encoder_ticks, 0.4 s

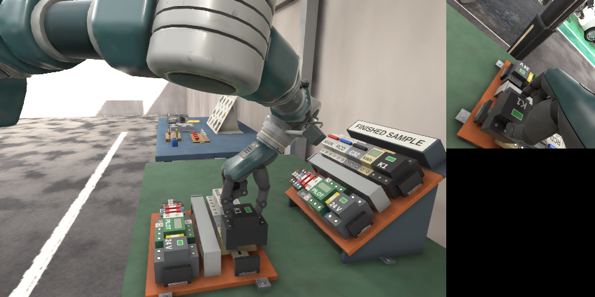R joints 55 87 -73 96 114 -96 -132, 313 -417 131, 1 1 -100, -74 67 0, 26, tips 16 18 124, 14 72 125, 6 45 63, -10 43 56, -22 42 51. Torso joints 804. Base. Camera -104 -658 390, 79 55 -27, 57 -82 0
2668,3037,1222,3143,3350,958,548,26,16,18,124,14,72,125,6,45,63,-10,43,56,-22,42,51,804,0,0,2048

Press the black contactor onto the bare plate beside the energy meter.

2651,3023,1212,3128,3340,980,535,11,16,36,121,17,55,121,6,44,63,-11,43,56,-22,42,50,804,0,0,2048
